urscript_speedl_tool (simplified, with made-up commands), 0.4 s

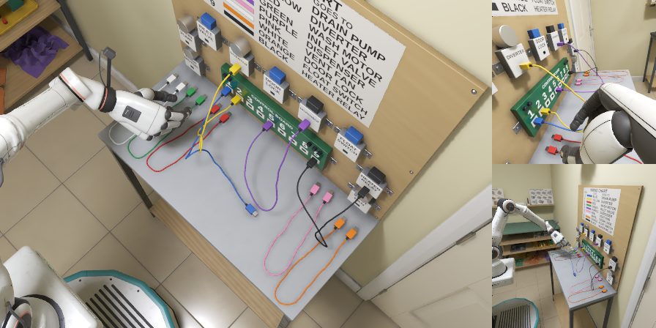R -200 1217 680, 48 71 52, 72 2 -69, 17, tips 21 40 176, 22 94 178, 9 61 106, -14 57 94, -30 55 84. Base. Camera 1368, -1 92 38, 100 1 0

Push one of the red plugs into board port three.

speedl(in_tool([-0.037, -0.045, 0.210, -0.02, -0.01, 0.02]), a=5)
rq_move(223)
set_thumb([0.000, 0.000, 0.000])
set_index([0.000, 0.000, 0.000])
set_middle([0.000, 0.000, 0.000])
set_ring([0.000, 0.000, 0.000])
set_little([0.000, 0.000, 0.000])
set_base([0.000, 0.000, 0.000])
